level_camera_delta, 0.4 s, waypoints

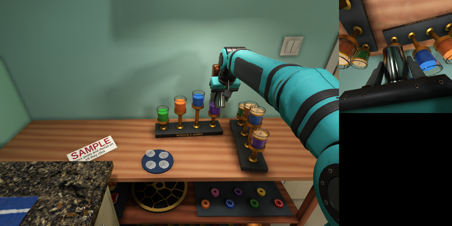R 217 401 764, -2 91 41, -100 0 -6, 57. Base. Camera 609, -1 53 85, 100 2 0

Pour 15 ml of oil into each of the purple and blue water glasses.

R501501502500500500495 B500500500
